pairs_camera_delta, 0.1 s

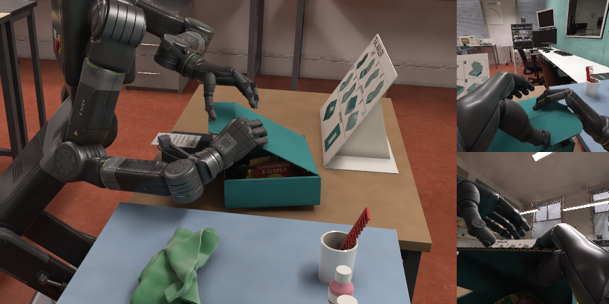R 53 -47 1346, 51 -10 85, 53 -74 -40, 4, tips 13 32 124, 21 49 124, 4 52 124, -13 53 121, -27 54 109. L 9 -100 1347, 27 92 -28, -93 33 16, 79, tips 16 0 124, 21 -94 126, 4 -94 125, -13 -95 122, -27 -94 107. Base. Camera 1468, 3 -90 -43

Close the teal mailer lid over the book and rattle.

R: position x=+0 y=-1 z=-1 rotation rx=-0.2 ry=-0.6 rz=+0.7 grip=-4 thumb thumb_x=+4 thumb_y=+25 thumb_z=-9 index index_x=-1 index_y=-7 index_z=-3 middle middle_x=+0 middle_y=-2 middle_z=-1 ring ring_x=+1 ring_y=-3 ring_z=-1 little little_x=+0 little_y=-3 little_z=-1 | L: position x=+0 y=+3 z=+2 rotation rx=+0.4 ry=+0.3 rz=-0.4 grip=+6 thumb thumb_x=-10 thumb_y=+6 thumb_z=-1 index index_x=+0 index_y=-1 index_z=+0 middle middle_x=+0 middle_y=+1 middle_z=+0 ring ring_x=+0 ring_y=+0 ring_z=+0 little little_x=+0 little_y=-1 little_z=+0 | base forward=+0 left=+0 turn_left=+0.0
